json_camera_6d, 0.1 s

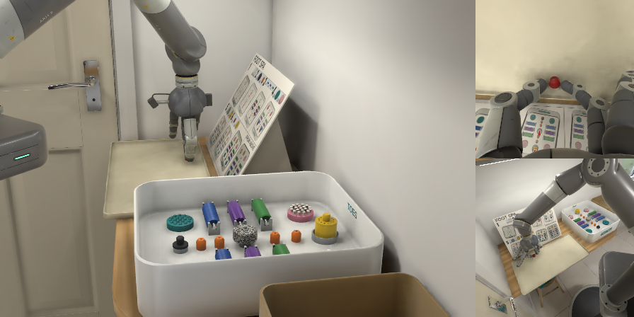R -132 -24 1568, 0 94 35, -21 -35 92, 25, tips 0 -26 175, 30 119 162, 0 21 178, -30 125 157. Base. Camera 539, 0 -94 -34
{"arm": {"position": [-0.132, -0.024, 1.568], "rotation": [-0.978, 0.069, -0.196, -0.208, -0.346, 0.915], "gripper": 0.025, "thumb": [0.000, -0.026, 0.175], "index": [0.030, 0.119, 0.162], "middle": [0.000, 0.021, 0.178], "ring": [-0.030, 0.125, 0.157]}, "base": [0.000, 0.000, 0.000]}

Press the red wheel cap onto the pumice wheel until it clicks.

{"arm": {"position": [-0.132, -0.022, 1.568], "rotation": [-0.978, 0.070, -0.198, -0.210, -0.347, 0.914], "gripper": 0.017, "thumb": [0.000, -0.022, 0.176], "index": [0.030, 0.124, 0.156], "middle": [0.000, 0.017, 0.178], "ring": [-0.030, 0.125, 0.157]}, "base": [0.000, 0.000, 0.000]}
